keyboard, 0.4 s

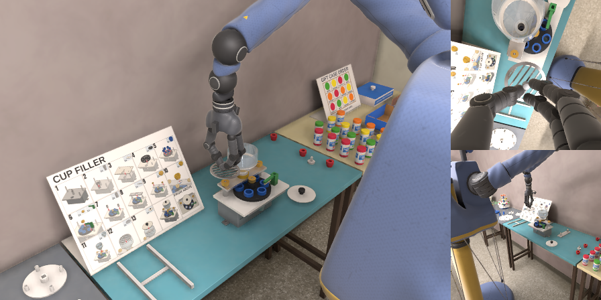R -13 666 1031, -1 100 0, 84 0 -54, 2, tips 0 -14 176, 15 14 179, -15 6 176. Base. Camera 961, -1 52 86, 100 1 0

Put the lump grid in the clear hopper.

> d38 r8 w80 q15 x2
